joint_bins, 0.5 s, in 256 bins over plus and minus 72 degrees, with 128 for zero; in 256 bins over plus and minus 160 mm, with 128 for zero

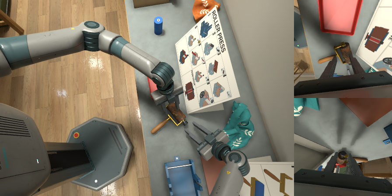R joints 59 41 -74 67 -63 69 -90, 648 -211 53, -12 70 -71, -99 -17 0, 42. L joints 60 13 -74 86 67 -75 153, 611 -89 73, 2 -37 -93, 100 -5 4, 51. Torso joints 788. Base. Camera 458 -199 890, 9 26 -96, 87 -49 -5

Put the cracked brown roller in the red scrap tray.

128 128 128 128 128 128 128 83 126 129 131 128 126 130 139 102 128 128 128 128
